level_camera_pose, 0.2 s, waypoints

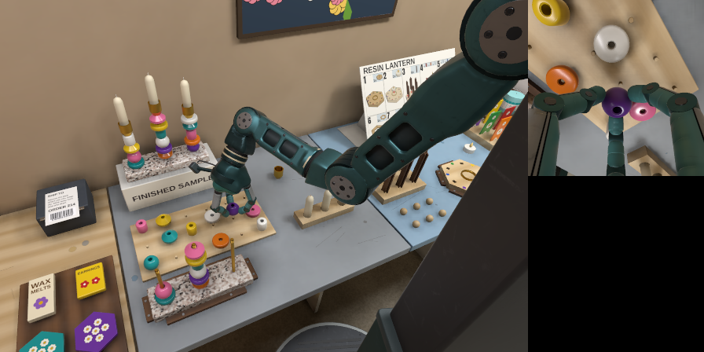R -63 666 594, 1 100 1, 69 -1 72, 30, tips 0 -22 152, 21 12 151, -20 12 152. Base. Camera 730, 2 68 73, 100 -3 0
R484667398501600501569499572030t500500500i500500500m500500500 B500500500

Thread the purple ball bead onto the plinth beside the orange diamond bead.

R485657390501600501568499573015t500510496i488492495m513492493
